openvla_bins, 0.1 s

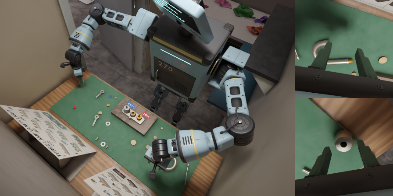R -467 -134 1268, -7 58 81, -32 -78 53, 55. L 38 330 894, -8 58 81, -84 -48 26, 50. Base. Camera 1058, 7 -58 -81

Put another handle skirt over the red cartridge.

128 129 129 128 128 128 127 128 128 128 128 128 128 115 128 128 128
